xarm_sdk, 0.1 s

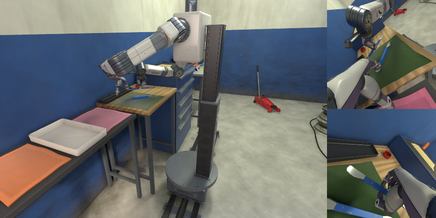R 484 -43 905, 0 0 -100, 56 -83 0, 8, tips 17 30 107, 18 62 108, 7 45 64, -10 43 56, -22 41 51. L 467 217 967, 0 0 -100, -2 100 0, 96, tips 15 12 123, 23 -106 124, 6 -106 125, -10 -40 66, -21 -39 60. Base. Camera -284 1140 1343, 39 -83 -41, -91 -41 -3
right.set_servo_cartesian([484.2, -42.6, 904.9, 179.9, 0.0, 34.2])
right.set_gripper_position(71)
right.move_thumb(17.4, 30.5, 107.1)
right.move_index(17.8, 61.9, 108.2)
right.move_middle(6.5, 45.1, 63.7)
right.move_ring(-10.1, 42.8, 56.3)
right.move_little(-22.2, 41.3, 51.5)
left.set_servo_cartesian([467.0, 217.4, 966.8, 179.9, 0.1, -178.8])
left.set_gripper_position(850)
left.move_thumb(15.0, 12.3, 123.0)
left.move_index(23.2, -105.6, 124.3)
left.move_middle(5.9, -106.2, 125.3)
left.move_ring(-9.7, -40.2, 66.1)
left.move_little(-21.5, -39.1, 59.8)
base.move(0.0, 0.0, 0.0)

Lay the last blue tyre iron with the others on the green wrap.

right.set_servo_cartesian([468.1, -1.6, 902.7, 179.9, 0.0, 40.3])
right.set_gripper_position(0)
right.move_thumb(17.9, 40.7, 102.3)
right.move_index(19.3, 51.4, 102.7)
right.move_middle(6.5, 45.2, 63.6)
right.move_ring(-10.2, 43.0, 56.0)
right.move_little(-21.6, 41.3, 52.4)
left.set_servo_cartesian([466.6, 217.7, 967.0, 179.9, 0.1, -178.8])
left.move_thumb(15.0, 12.0, 123.1)
left.move_index(23.1, -105.7, 124.2)
left.move_middle(6.0, -106.2, 125.3)
left.move_ring(-9.8, -40.2, 65.9)
left.move_little(-21.4, -38.5, 60.3)
base.move(0.1, 0.0, 0.0)
